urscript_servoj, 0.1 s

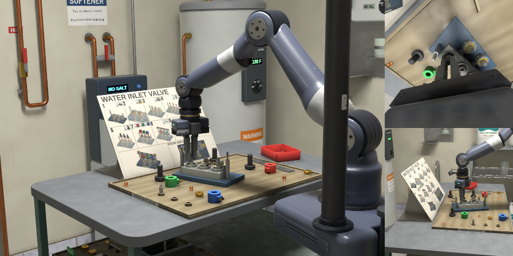R joints -24 49 67 0 64 24, 559 221 83, 0 0 -100, 0 -100 0, 10. Torso joints 544. Base. Camera -988 910 501, 90 -40 -19, -41 -91 -2
servoj([-0.4155, 0.8535, 1.1692, 0.0032, 1.1172, 0.4146])
rq_move(232)
set_torso([0.544])
set_base([0.000, 0.000, 0.0000])

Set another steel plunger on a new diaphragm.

servoj([-0.4144, 0.8585, 1.1748, 0.0032, 1.1061, 0.4134])
rq_move(239)
